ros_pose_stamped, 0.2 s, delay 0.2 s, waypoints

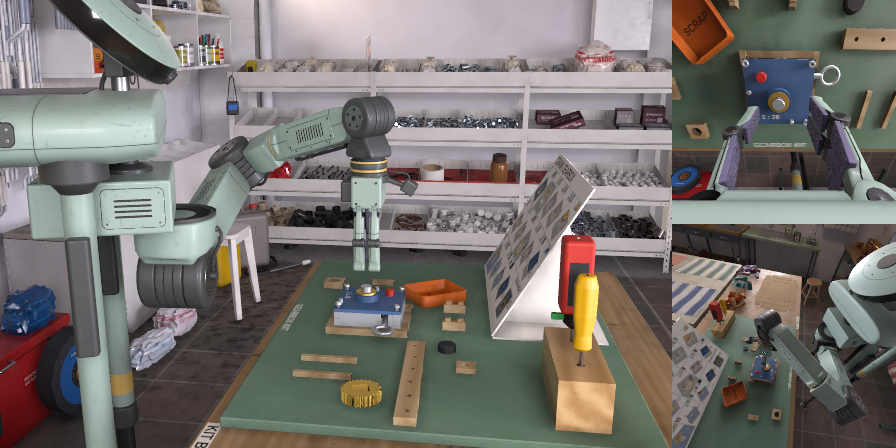R 557 44 142, 1 -1 -100, -34 -94 0, 60. Base. Camera 269 -1188 502, 18 96 -23, 98 -18 -1
pose: {position: {x: 0.5568, y: 0.0444, z: 0.1416}, orientation: {x: 0.985, y: -0.171, z: 0.004, w: 0.002}}
gripper: {position: 0.0597}
base: {forward: 0.0000, left: 0.0000, turn_left: 0.000}

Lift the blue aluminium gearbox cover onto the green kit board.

pose: {position: {x: 0.5536, y: 0.0533, z: 0.1236}, orientation: {x: 0.984, y: -0.176, z: 0.001, w: 0.001}}
base: {forward: 0.0000, left: 0.0002, turn_left: 0.000}
